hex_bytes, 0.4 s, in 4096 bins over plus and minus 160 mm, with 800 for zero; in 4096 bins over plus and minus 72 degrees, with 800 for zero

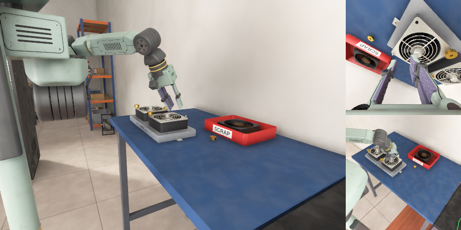R 8 132 722, 37 88 31, -87 20 46, 32. Base. Camera 255, 0 24 97, 100 -1 0

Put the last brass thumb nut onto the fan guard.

8504448FC87F83F32FBAF800800800
